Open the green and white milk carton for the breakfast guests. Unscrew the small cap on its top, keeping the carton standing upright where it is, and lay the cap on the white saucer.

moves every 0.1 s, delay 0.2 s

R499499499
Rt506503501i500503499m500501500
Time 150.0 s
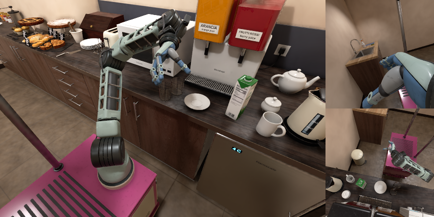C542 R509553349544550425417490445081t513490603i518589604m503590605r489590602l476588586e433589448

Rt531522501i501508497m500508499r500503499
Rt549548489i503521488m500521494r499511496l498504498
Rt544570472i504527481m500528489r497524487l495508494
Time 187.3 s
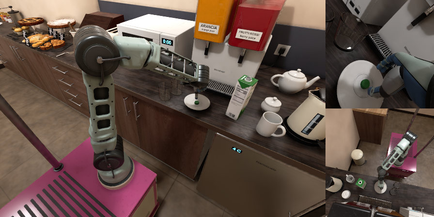C542 R548626425510599507527491596049t513509604i520571606m505571605r492534555l482533550e451539357

R474459482509493482500
R480472487506495487500
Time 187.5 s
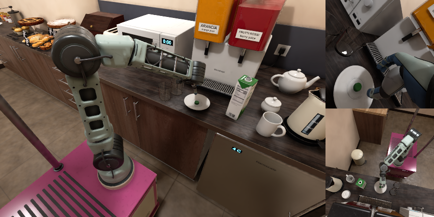C542 R544615423524596516517480597052t513507605i520571605m505572605r492534555l482533550e439538354

R488484492504497492500
R494492496
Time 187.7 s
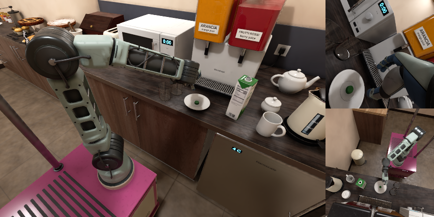C542 R538606419536590524508471595052t513507605i520571605m505572605r492534555l482533550e427539352

hold
hold
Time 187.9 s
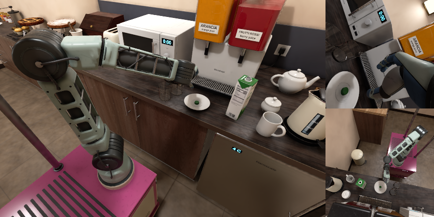C542 R536602417541587528504468595052t513507605i520571605m505572605r492534555l482533550e422539351

R500500500
hold
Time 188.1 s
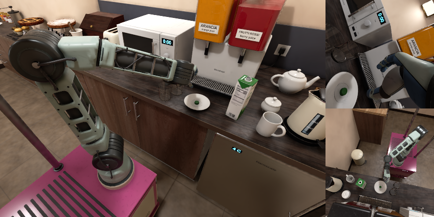C542 R535601417542586528503468595052t513507605i520571605m505572605r492534555l482533550e421539351

hold
R500500500
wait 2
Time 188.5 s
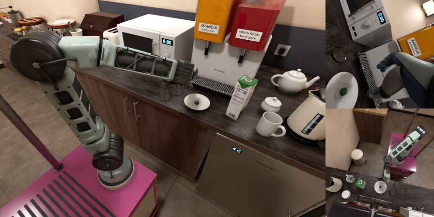C542 R535602417542587528503468595052t513507605i520571605m505572605r492534555l482533550e421539351

hold
hold
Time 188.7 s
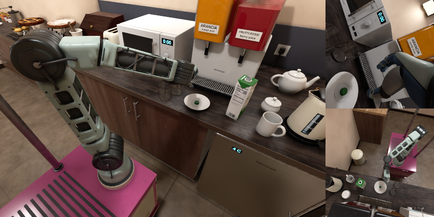C542 R536602417541587528504468595052t513507605i520571605m505572605r492534555l482533550e421539351

hold
hold
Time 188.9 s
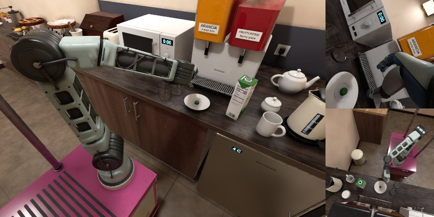C542 R536602417541587528504468595052t513507605i520571605m505572605r492534555l482533550e421539351

hold
hold
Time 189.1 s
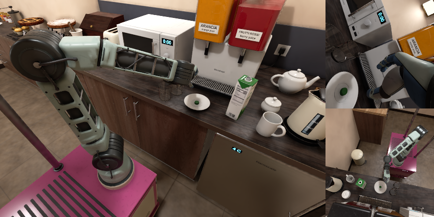C542 R536602417541587528504468595052t513507605i520571605m505572605r492534555l482533550e421539351

hold
hold
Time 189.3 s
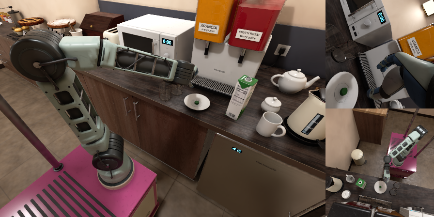C542 R536602417541587528504468595052t513507605i520571605m505572605r492534555l482533550e421539351

done
